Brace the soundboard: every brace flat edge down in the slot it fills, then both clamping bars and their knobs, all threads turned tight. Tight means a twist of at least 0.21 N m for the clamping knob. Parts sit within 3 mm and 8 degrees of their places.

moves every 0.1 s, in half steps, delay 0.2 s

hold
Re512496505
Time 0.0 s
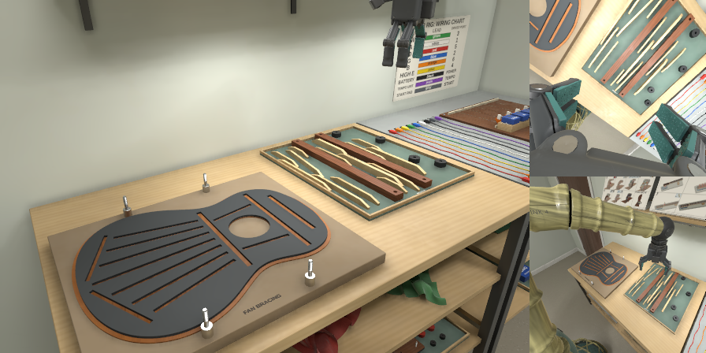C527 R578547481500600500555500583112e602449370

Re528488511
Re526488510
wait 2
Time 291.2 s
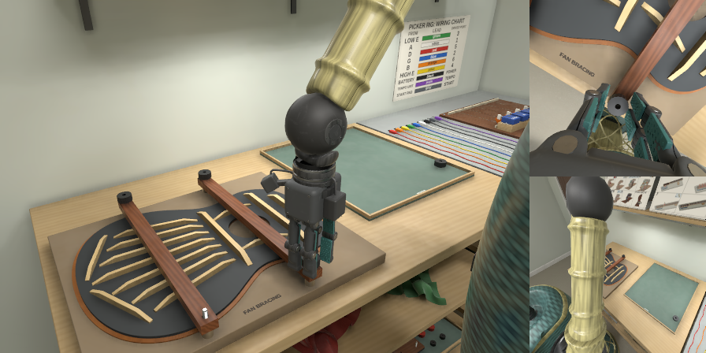C527 R518606384500600500546500589038e585458428

R499502502499392497500
R500500500498392499500e491562590
R501500498500392500500e492564584
R500500500500392500500
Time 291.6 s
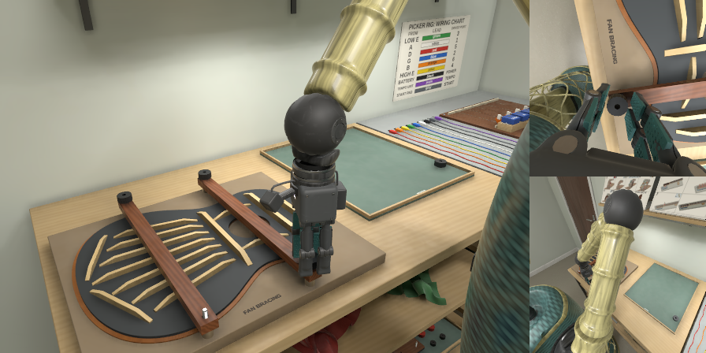C527 R518606384500600500465500594038e583471450

R500502500500390500500e490564565
R501500498500390500500
R501500498501392498500e489562555
R500500500501392498500
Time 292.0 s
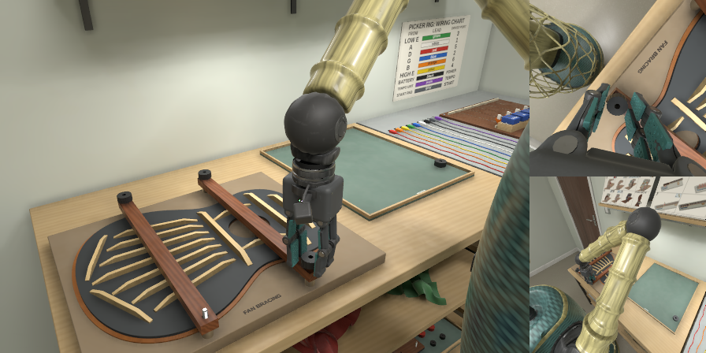C527 R518606384500600500407500536038e582485464

R498502499498392499500e491558543
R501500498498394499500e493556539
R501500498500396500500e491554534
R500502500500402500462
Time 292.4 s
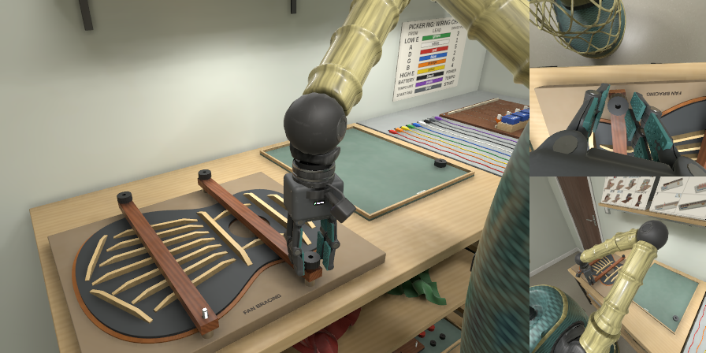C527 R518606384500600500410500456038e580498474

R500502500500468500500e497516510
R500500500500552500500
R500500500500596500500e506454472
R500500500502606501500e506450467
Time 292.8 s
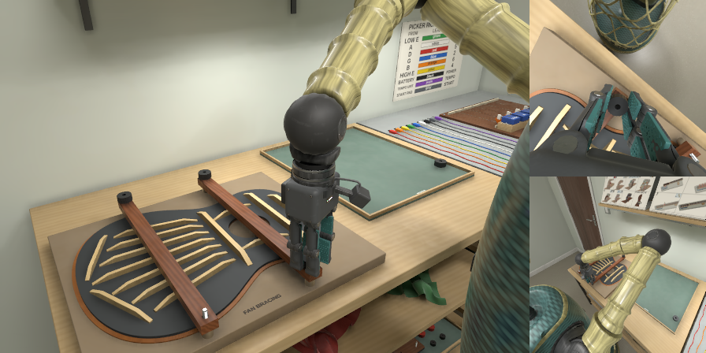C527 R518606384500600500435500424027e579501476

R500500500502608501500
R500500500500608500500e509440453
R500500500502610501500e508442450
R500500500502610501500
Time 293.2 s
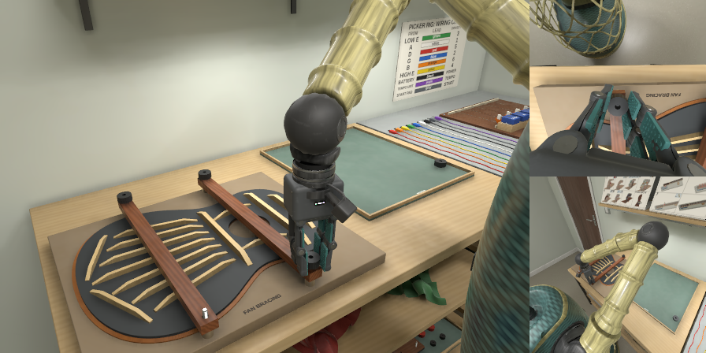C527 R518606384500600500401500483027e580492470

R500500500500610500500e508436438
R500500500502610501500e507436431
R500500500503608499500
R500500500500608500500e509438419
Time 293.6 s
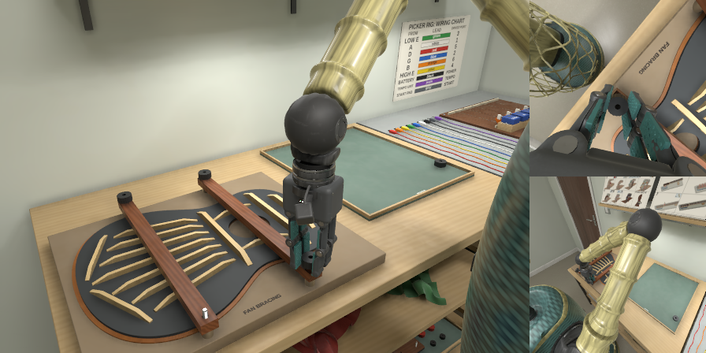C527 R518606384500600499429500570027e583476455

R500500500502610501500e509440412
R500500500503610499500
R500500500502610501500e507446402
R500500500503610499500
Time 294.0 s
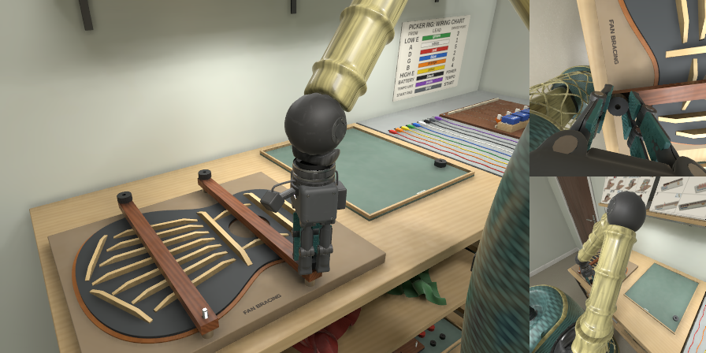C527 R518606384500600499504501600027e585463437

R500500500503608499500
R500500500502608501500e505462392
R500500500503610499500
R500500500503610499500
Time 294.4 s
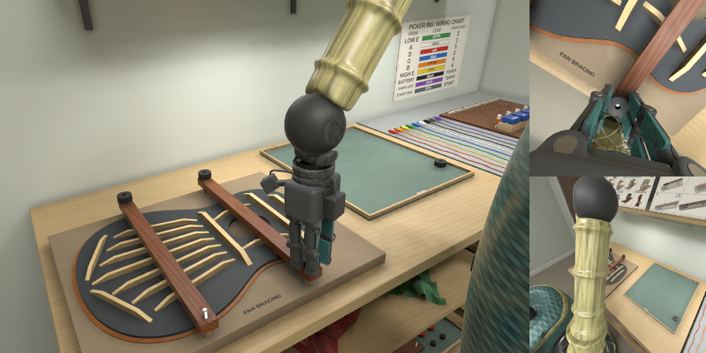C527 R518606384500600499577501564027e586454415

R500500500503608499500e502480399
R500500500503608499500
R499500502502580501500
R500498500503534499500
